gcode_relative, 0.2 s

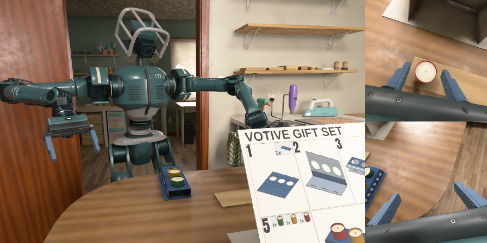R 469 -329 157, 65 17 -74, 25 -97 0, 110. L 713 250 64, 66 -12 -74, -17 -98 1, 64. Base. Camera 1172 -317 362, -89 43 -18, 44 90 -1

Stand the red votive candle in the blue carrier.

T2 G91 G1 X2.5 Y-0.2 Z-3.2
